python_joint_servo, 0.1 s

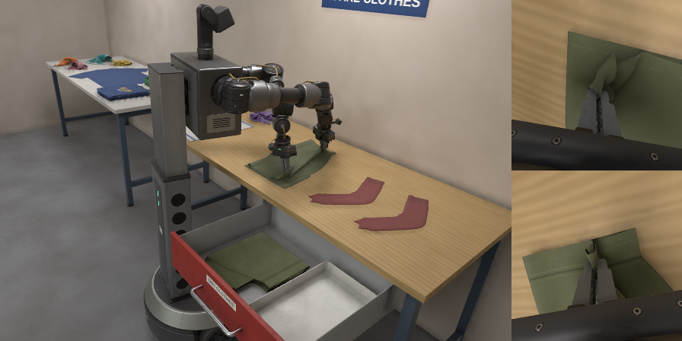R joints 87 -1 -117 55 -43 5 -37, 688 0 212, 29 27 -92, 20 -96 -21, 5. L joints 87 -22 -110 91 -59 -12 34, 354 -185 216, 7 -25 -97, -21 95 -25, 4. Torso joints 775. Base. Camera -493 -1484 968, 42 79 -44, 89 -45 4
right.servo_j([1.514, -0.010, -2.042, 0.962, -0.755, 0.082, -0.649])
right.gripper.move(0.005)
left.servo_j([1.523, -0.382, -1.919, 1.589, -1.035, -0.206, 0.588])
left.gripper.move(0.004)
torso.move(0.775)
base.move(0.000, 0.000, 0.000)

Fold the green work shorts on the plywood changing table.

right.servo_j([1.514, -0.008, -2.042, 0.959, -0.752, 0.085, -0.652])
right.gripper.move(0.018)
left.servo_j([1.520, -0.378, -1.916, 1.593, -1.027, -0.211, 0.586])
left.gripper.move(0.016)
